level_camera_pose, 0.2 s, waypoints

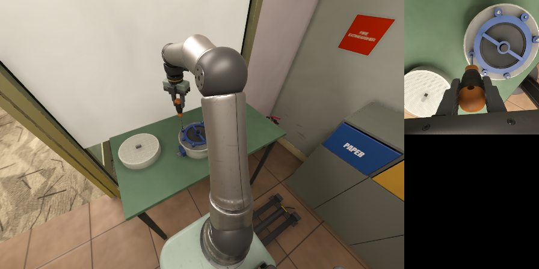R -112 426 602, 0 100 0, 92 0 -40, 31. Base. Camera 723, 0 73 68, 100 0 0
R472606401500600500592500460031 B500500500

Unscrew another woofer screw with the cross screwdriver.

R472607400500600500599500512021
